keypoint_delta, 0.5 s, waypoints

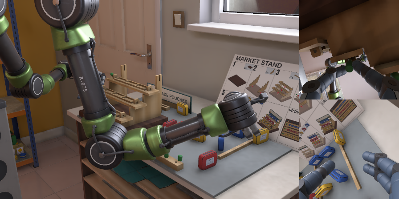R 287 408 924, 46 68 57, 24 53 -82, 45, tips 0 -32 146, 12 30 147, -12 30 147. L -241 427 1443, 53 34 -78, 83 -38 41, 53, tips 0 13 146, 12 -103 128, -12 -10 146. Base. Camera 1419, -1 33 94, 100 3 0

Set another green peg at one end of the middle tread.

R500500500501504495501498502t500500500i500500500m500499500 L495502505489505494512494505t500492498i500500500m500520490 B500501500
